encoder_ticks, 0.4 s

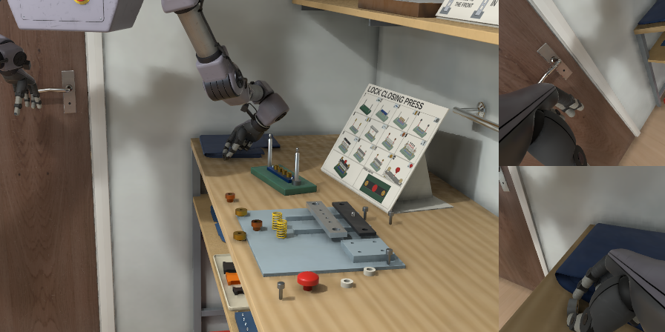R joints 23 15 57 61 -73 -33, 508 -255 24, -31 48 -82, 89 46 -7, 10, tips 15 27 125, 22 60 126, 5 44 66, -12 41 59, -27 39 54. L joints -34 33 137 11 -64 26, 320 340 175, 0 0 -100, -100 0 0, 96, tips 15 12 123, 26 -105 124, 5 -106 125, -16 -106 122, -40 -102 103. Torso joints 605. Base. Camera -1610 -766 589, 94 20 -27, 21 -98 1
2311,2222,2696,2737,1216,1667,10,15,27,125,22,60,126,5,44,66,-12,41,59,-27,39,54,1662,2422,3605,2178,1325,2347,96,15,12,123,26,-105,124,5,-106,125,-16,-106,122,-40,-102,103,605,0,0,2048

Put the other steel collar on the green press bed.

2168,2194,2944,2568,1326,1779,0,16,37,123,21,51,123,5,45,64,-12,42,57,-27,40,53,1663,2422,3605,2178,1326,2346,96,15,12,123,26,-105,124,5,-106,125,-16,-106,122,-40,-102,103,605,0,0,2048
